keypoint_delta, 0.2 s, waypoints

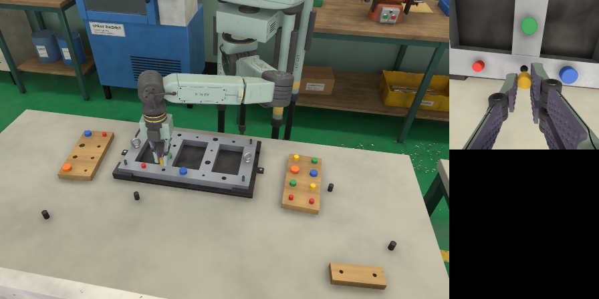R -189 715 787, 0 100 0, 100 0 -9, 15. Base. Camera 806, 0 66 76, 100 -1 0

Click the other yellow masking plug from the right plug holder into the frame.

R500500501515500498485500500 B500500500
